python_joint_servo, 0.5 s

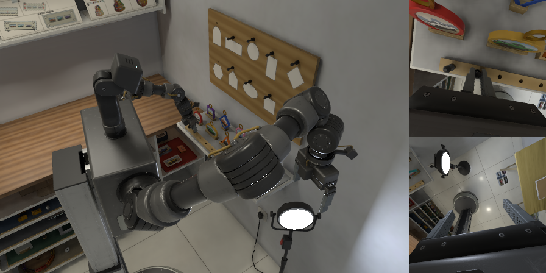R joints -32 147 42 90 -84 45 129, 501 -381 519, 0 0 -100, 0 -100 0, 110. L joints 43 67 -62 78 -52 -17 102, 500 590 41, 30 6 -95, 21 -98 0, 13. Torso joints 886. Base. Camera 30 -828 1209, 27 72 -63, 93 -37 -3
right.servo_j([-0.554, 2.562, 0.731, 1.567, -1.460, 0.793, 2.243])
right.gripper.move(0.110)
left.servo_j([0.744, 1.175, -1.078, 1.367, -0.915, -0.301, 1.778])
left.gripper.move(0.013)
torso.move(0.886)
base.move(0.000, 0.000, 0.000)

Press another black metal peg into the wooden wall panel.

right.servo_j([-0.551, 2.559, 0.732, 1.571, -1.460, 0.792, 2.244])
left.servo_j([0.760, 1.226, -1.049, 1.456, -0.949, -0.310, 1.821])
left.gripper.move(0.000)
